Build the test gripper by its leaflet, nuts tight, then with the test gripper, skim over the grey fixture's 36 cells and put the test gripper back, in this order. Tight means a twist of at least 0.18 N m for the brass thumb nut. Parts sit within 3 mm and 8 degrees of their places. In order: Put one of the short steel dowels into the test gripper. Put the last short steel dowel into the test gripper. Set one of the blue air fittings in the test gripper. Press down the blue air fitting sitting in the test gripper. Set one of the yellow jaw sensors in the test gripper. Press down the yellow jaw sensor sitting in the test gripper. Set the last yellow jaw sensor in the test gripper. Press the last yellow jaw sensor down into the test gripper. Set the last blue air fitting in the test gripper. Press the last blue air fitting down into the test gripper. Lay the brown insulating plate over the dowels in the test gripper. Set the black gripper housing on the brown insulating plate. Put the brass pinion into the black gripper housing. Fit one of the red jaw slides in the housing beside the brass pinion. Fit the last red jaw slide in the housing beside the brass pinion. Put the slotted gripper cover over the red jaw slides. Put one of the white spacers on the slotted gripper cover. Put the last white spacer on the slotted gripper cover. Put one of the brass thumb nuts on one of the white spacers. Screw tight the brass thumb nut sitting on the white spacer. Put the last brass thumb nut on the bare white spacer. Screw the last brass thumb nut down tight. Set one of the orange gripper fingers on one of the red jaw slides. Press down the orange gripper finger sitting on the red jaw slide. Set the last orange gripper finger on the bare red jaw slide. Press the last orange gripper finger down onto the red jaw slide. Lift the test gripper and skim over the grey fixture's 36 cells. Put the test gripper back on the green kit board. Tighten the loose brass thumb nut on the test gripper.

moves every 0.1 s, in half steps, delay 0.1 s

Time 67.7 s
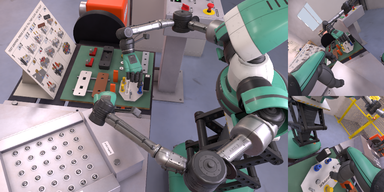C547 R506714477501600500535500406038t515513624i514589625m506544574r490540566l479539559e563673543 L485694410499598520502520402067t515494625i524412626m506412625r490460566l479461559e553659332

R453498507499558501500i500498500e511490514
R458500505500558503500i500498500
R459498504501558501500
R462498504500558500500
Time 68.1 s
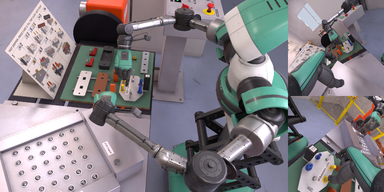C547 R496714478501600501492501400045t515506624i515587625m506544574r490540566l479539559e565672546 L485694410499598520502520402067t515494625i524412626m506412625r490460566l479461559e553659332

R462500504499558501500
R460500505500558503500
R460500505501558501500
R462500504500558500500e497486500
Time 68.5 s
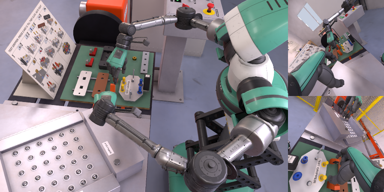C547 R487714479501600500451501413045t515506624i515587625m506544574r490540566l479539559e566671547 L485694410499598520502520402067t515494625i524412626m506412625r490460566l479461559e553659332

R463500503500558503500
R462498504500558503500
R460500503500558500500
R459502504500558500500
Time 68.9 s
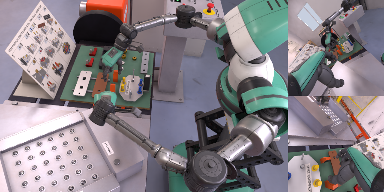C547 R479713480501600500419501442045t515506624i515587625m506544574r490540566l479539559e564669545 L485694410499598520502520402067t515494625i524412626m506412625r490460566l479461559e553659332

R456504504501558501500
R455510505501558501500
R459518504501558501500
R470532504501552501500
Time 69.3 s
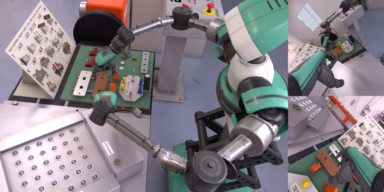C547 R469715481501600499402501481045t515506624i515587625m506544574r490540566l479539559e558670539 L485694410499598520502520402067t515494625i524412626m506412625r490460566l479461559e553659332

R482542501501544501500e480508474
R492540500500526500500
R499528501
R503518500
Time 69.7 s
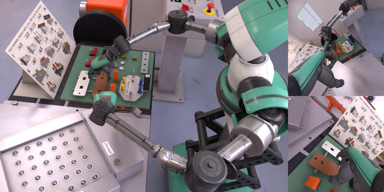C547 R465723481501600499400501507045t515506624i515587625m506544574r490540566l479539559e555672535 L485694410499598520502520402067t515494625i524412626m506412625r490460566l479461559e553659333

hold
hold
hold
hold
R501506504
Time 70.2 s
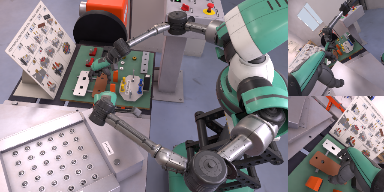C547 R466724481501600499400501507045t515506624i515587625m506544574r490540566l479539559e555672535 L485694410499598520502520402067t515494625i524412626m506412625r490460566l479461559e553659333

R500514506
R500522506
R500524503t500503500i500496500
R501520501t500505500i500494500
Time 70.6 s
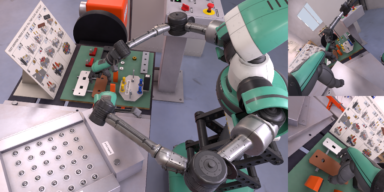C547 R466729482501600499400501507044t515506624i515586625m506544574r490540566l479539559e556674535 L485694410499598520502520402067t515494625i524412626m506412625r490460566l479461559e553659333

R500514500t500505500i500494500
R500508500501500501500t500505500i500494500
Rt500500501i500495500
Rt500499500i500495500
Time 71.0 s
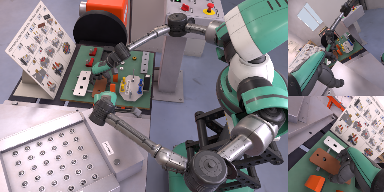C547 R466731482501600500400501507037t515509625i515579625m506544574r490540566l479539559e556675535 L485694410499598520502520402067t515494625i524412626m506412625r490460566l479461559e553659333

Rt500503500i500497500
Rt501510499i501492499m500500498r500500498l500500499
Rt501516499i502488499m500500497r500500497l501500497
Ri502487498m500500497
Rt501516499i501485498m500500497r500500497
Rm500500497r500500497l500500498
Rt501515498m500500497l500500498
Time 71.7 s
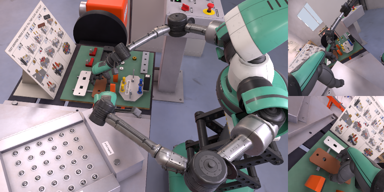C547 R466731482501600500400501507034t515512625i515577625m506544570r490540562l479539556e556675535 L485694410499598520502520402067t515494625i524412626m506412625r490460566l479461559e553659333

R500498500m500500497r500500497l500500498
R500488500m500500497l500501498
R500472500m500500497r500501497l500501498
R503448500
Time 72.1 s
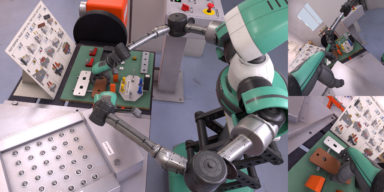C547 R466729482501600500400501507034t515512624i515578625m506544566r491540559l479540553e556674536 L485694410499598520502520402067t515494625i524412626m506412625r490460566l479461559e553659333

R508428500m500501497l500501498
R530418499r499501499e508466520
R555426496e521468530
R581454496e535484538
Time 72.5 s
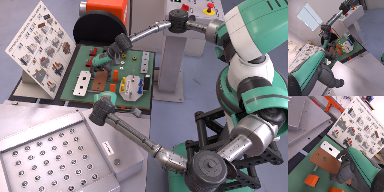C547 R470714482500600500400500507034t515512624i515578625m506545563r490541557l478541551e558668540 L485694410499598520502520402067t515494625i524412626m506412625r490460566l479461559e553659332

R599480495500502497500r500501499l500501499e542490543
R608498495e546494544
R603502493
R589506493
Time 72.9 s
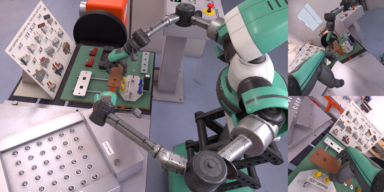C547 R490710481500600500400500508034t515512624i515578625m506545563r490542556l478542551e568667549 L485694410499598520502520402067t515494625i524412626m506412625r490460566l479461559e553659332

R572510496
R545514497
R520518497
R506514497
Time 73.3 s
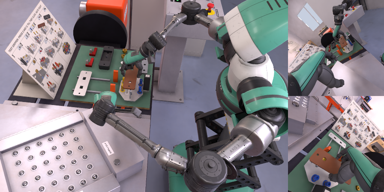C547 R503712480501600500400501508034t515512624i515578625m506545563r490542556l478542551e572668552 L485694410499598520502520402067t515494625i524412626m506412625r490460566l479461559e553659332

hold
hold
hold
hold
R501504501497498503500
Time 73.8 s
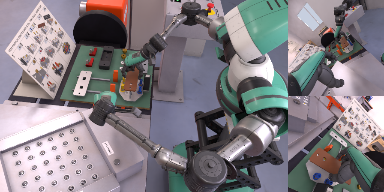C547 R504714480502600500400502508034t515512624i515578625m506545563r490542556l478542551e572668552 L485694410499598520502520402067t515494625i524412626m506412625r490460566l479461559e553659332

R503510503
R504512504499498501500
R501510501
R500510500
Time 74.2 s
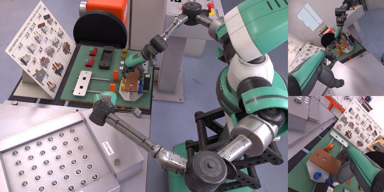C547 R504716481500600499400500506034t515512624i515578625m506545563r490542556l478542551e574668553 L485694410499598520502520402067t515494625i524412626m506412625r490460566l479461559e553659332

R500508500
R500504500
hold
Rt500515498i502484497r500501500
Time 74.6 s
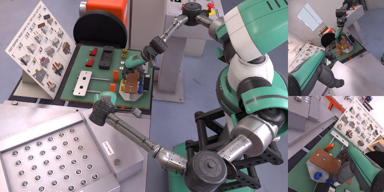C547 R504717481500600499400500506034t515512624i515578625m506545563r490542556l478542551e574669553 L485694410499598520502520402067t515494625i524412626m506412625r490460566l479461559e553659332

hold
hold
R501508501499500501500
R501518501497500500500
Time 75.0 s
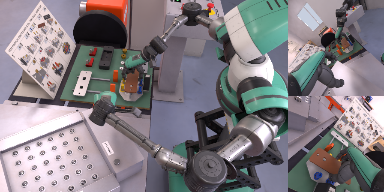C547 R504718481500600498400500506034t515512624i515577625m506545563r490543556l478542550e575669553 L485694410499598520502520402067t515494625i524412626m506412625r490460566l479461559e553659332

R501526501497500500500
R500532500497500500500
R500534500497500500500
R501532501497500500500
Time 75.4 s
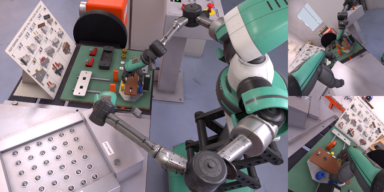C547 R504725481500600496400501506034t515512624i515577625m506545563r490543556l478542550e575671553 L485694410499598520502520402067t515494625i524412626m506412625r490460566l479461559e553659332

R501524501496500501500
R501516501
hold
hold
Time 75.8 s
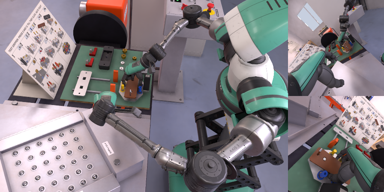C547 R504729481500600494400500506034t515512624i515577625m506545563r490543556l478542550e576673553 L485694410499598520502520402067t515494625i524412626m506412625r490460566l479461559e553659332

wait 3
Rt500508499i501492499
R500498500t499500500i500499500
Rt500499500i500501500
Rt500499500i500502500
Rt500498500i500502500
Rt500497500i500502500
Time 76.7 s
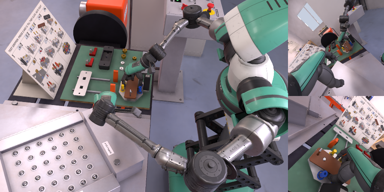C547 R504728481500600494400500506038t515510624i515580625m506545563r490543556l478542550e576673553 L485694410499598520502520402067t515494625i524412626m506412625r490460566l479461559e553659332

Ri500505500m500499503r500499502l500499502
Rt500499500m500499506r500497504l500499503
Rt500501500r500498506l501498506
Rm500500506r500499504l500499503
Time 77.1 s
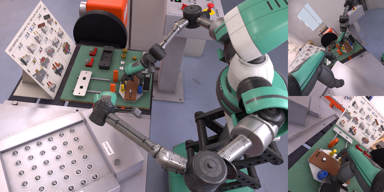C547 R504728481500600494400500506041t515508624i515584625m506544568r490540560l478541554e576673553 L485694410499598520502520402067t515494625i524412626m506412625r490460566l479461559e553659332

Rm500500506
Rr500500502l501499503
R501496499
R501486499m500500501r500500502l501499503e497488500
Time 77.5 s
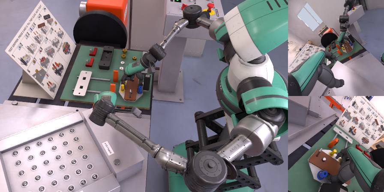C547 R504728481500600494400500506041t515508624i515585625m506544574r490541563l479539558e576673553 L485694410499598520502520402067t515494625i524412626m506412625r490460566l479461559e553659332

R500472500t500498500i500503500r500500502l500500502
R497446506501500499500r500500502
R490430516
R472436542503500500500
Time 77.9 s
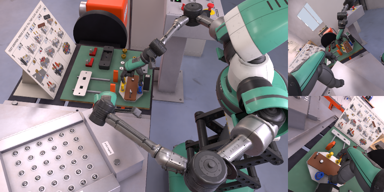C547 R503718482500600495400501506043t515507624i515587625m506544574r490540566l479539560e576669554 L485694410499598520502520402067t515494625i524412626m506412625r490460566l479461559e553659332

R454458571
R443480587501500499500
R439492594
R439498594503500500500
